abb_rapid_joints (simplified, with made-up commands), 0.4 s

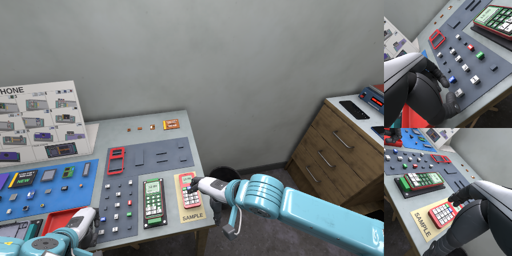R joints 51 25 -83 109 38 -51 33, 348 51 908, -11 14 -98, 57 82 6, 96, tips 15 -12 123, 21 106 124, 4 106 125. L joints -15 76 -54 138 -20 -75 114, 209 337 856, 1 0 -100, -90 -45 -1, 4, tips 18 -33 107, 18 -61 108, 7 -43 73. Torso joints 397. Base. Camera 119 22 1456, 68 19 -71, 27 -96 0
T_ROB_R: MoveAbsJ [51.1,25.1,-82.8,108.7,38.2,-51.1,33.1], v10, fine, tool0;
T_ROB_R: g_MoveTo 96.0;
T_ROB_R: Set_thumb [15.0,-12.0,123.1];
T_ROB_R: Set_index [21.2,105.6,124.2];
T_ROB_R: Set_middle [4.0,106.3,125.3];
T_ROB_L: MoveAbsJ [-14.6,75.7,-54.3,138.0,-20.4,-74.5,113.8], v10, fine, tool0;
T_ROB_L: g_MoveTo 4.1;
T_ROB_L: Set_thumb [17.9,-33.0,106.5];
T_ROB_L: Set_index [17.9,-61.2,107.8];
T_ROB_L: Set_middle [6.6,-43.1,73.5];
Set_torso [396.6];
Set_base [0.0,0.0,0.0];

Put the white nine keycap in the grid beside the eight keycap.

T_ROB_L: MoveAbsJ [-14.0,73.5,-54.3,135.5,-20.5,-73.5,112.9], v30, fine, tool0;
T_ROB_L: g_MoveTo 5.5;
T_ROB_L: Set_thumb [17.9,-32.0,106.5];
T_ROB_L: Set_index [18.1,-61.3,107.7];
T_ROB_L: Set_middle [6.5,-43.2,73.7];
Set_base [0.1,0.0,0.0];
